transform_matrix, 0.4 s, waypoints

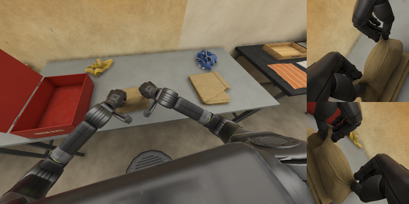R 452 -66 114, 42 0 -91, 75 56 35, 0, tips 18 40 123, 23 55 127, 3 48 126, -13 47 121, -28 49 109. L 440 64 114, 42 0 -91, -78 51 -36, 1, tips 16 -35 124, 22 -53 126, 4 -50 126, -13 -48 122, -27 -49 109. Base. Head -14 54. Camera 73 -18 596, 54 -14 -83, -25 -97 1
right matrix: -0.506 0.752 0.422 0.452 0.829 0.559 -0.002 -0.066 -0.237 0.349 -0.907 0.114; gripper: 0.000; thumb: 0.018 0.040 0.123; index: 0.023 0.055 0.127; middle: 0.003 0.048 0.126; ring: -0.013 0.047 0.121; little: -0.028 0.049 0.109
left matrix: -0.467 -0.779 0.418 0.440 -0.858 0.514 0.001 0.064 -0.215 -0.358 -0.908 0.114; gripper: 0.001; thumb: 0.016 -0.035 0.124; index: 0.022 -0.053 0.126; middle: 0.004 -0.050 0.126; ring: -0.013 -0.048 0.122; little: -0.027 -0.049 0.109
base: 0.000 0.000 0.000
head: -0.249 0.950

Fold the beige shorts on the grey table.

right matrix: -0.463 0.687 0.560 0.427 0.830 0.558 0.001 -0.067 -0.312 0.465 -0.828 0.075; thumb: 0.021 0.076 0.102; index: 0.018 0.026 0.113; middle: 0.006 0.035 0.118; ring: -0.012 0.048 0.121
left matrix: -0.425 -0.710 0.562 0.415 -0.858 0.513 -0.001 0.064 -0.287 -0.482 -0.827 0.075; gripper: 0.000; thumb: 0.021 -0.076 0.102; index: 0.018 -0.025 0.112; middle: 0.005 -0.036 0.119; ring: -0.012 -0.047 0.121
